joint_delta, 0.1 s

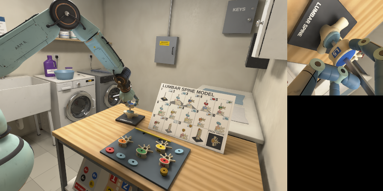R joints 31 40 96 59 26 -90, 582 -259 958, 53 8 -85, 84 12 53, 50, tips 0 28 102, 32 16 148, -31 16 148. Torso joints 317. Base. Camera -236 -671 1314, 89 35 -30, 38 -92 6

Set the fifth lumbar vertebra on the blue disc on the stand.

R499523501547487449486t500500500i484498496m516498496 B500500500
